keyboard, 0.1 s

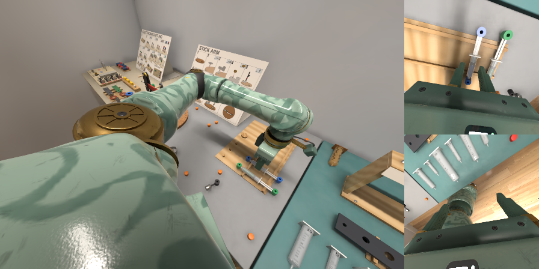R 289 202 -195, 0 100 0, 41 0 -91, 110. L 210 414 260, -1 100 1, -70 0 -72, 32. Base. Head 66 46. Camera 456, 0 72 70, 100 0 0

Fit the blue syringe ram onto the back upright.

L> f4
